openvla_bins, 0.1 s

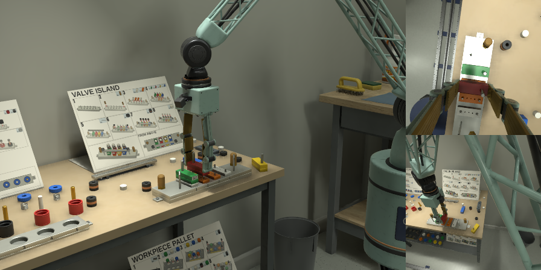R -15 81 1614, 2 96 29, -65 -21 73, 75. Base. Camera 621, -2 -96 -28

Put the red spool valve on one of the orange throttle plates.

129 129 128 126 128 128 95 128 128 128
